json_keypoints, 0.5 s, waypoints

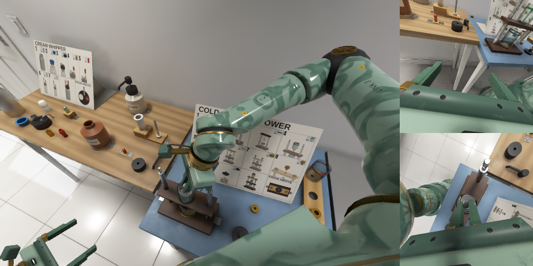R 311 -73 207, 3 34 -94, 99 -11 0, 12. L 349 266 56, 44 -79 -42, -86 -50 5, 110. Base. Head -23 49. Camera 116 -30 659, 60 -26 -76, -39 -92 0
{"right": {"points": [307.2, -114.2, 320.0, 295.2, -71.6, 207.2, 327.4, -75.1, 207.2]}, "left": {"points": [296.9, 361.4, 107.3, 293.1, 233.7, 59.4, 405.5, 298.7, 53.4]}, "base": [0.0, 0.0, 0.000], "head": [-0.404, 0.860]}

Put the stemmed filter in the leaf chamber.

{"right": {"points": [307.2, -114.9, 319.6, 288.6, -71.7, 206.9, 333.7, -76.6, 206.8]}, "left": {"points": [296.9, 361.3, 107.4, 293.1, 233.6, 59.5, 405.5, 298.6, 53.5]}, "base": [0.3, 0.0, 0.000]}
